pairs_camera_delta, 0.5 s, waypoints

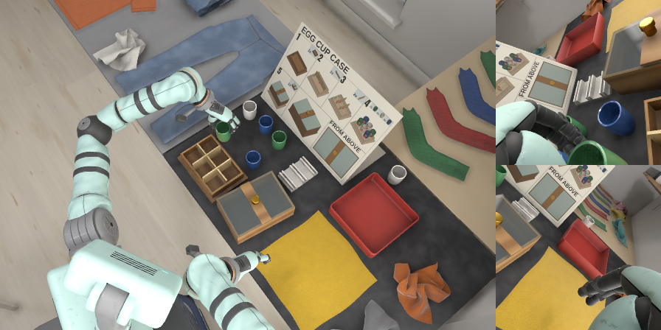R -6 249 1023, 0 44 90, 89 -42 20, 81, tips 13 -10 103, 18 89 104, 3 90 105. L -72 -110 1261, 1 43 90, -98 -18 9, 39, tips 13 -11 105, 18 -62 105, 4 -62 105. Base. Camera 1228, 0 -43 -90

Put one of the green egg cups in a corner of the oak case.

R: position x=+0 y=+0 z=+0 | L: position x=-96 y=+41 z=-10 rotation rx=-0.4 ry=-0.2 rz=+0.2 grip=-15 thumb thumb_x=+1 thumb_y=-13 thumb_z=-2 index index_x=-1 index_y=+9 index_z=-2 middle middle_x=+0 middle_y=+6 middle_z=-2 | base forward=+0 left=+0 turn_left=+0.0
